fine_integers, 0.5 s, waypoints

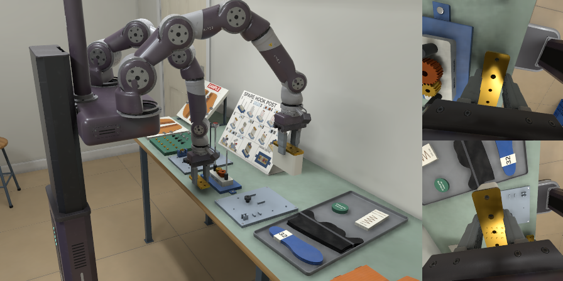R 506 -336 259, 0 1 -100, -100 -1 0, 39. L 348 -16 39, 0 1 -100, -100 0 0, 39. Base. Camera -273 -1250 742, 44 82 -36, 88 -47 1
50628,-33564,25920,-22232,22108,40,3945,34811,-1594,3866,-22200,22218,112,3922,0,0,0

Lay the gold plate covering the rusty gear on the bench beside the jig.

50631,-33533,26216,-22233,22108,33,41,34727,-1593,1271,-22297,22129,90,5222,-18,3,0
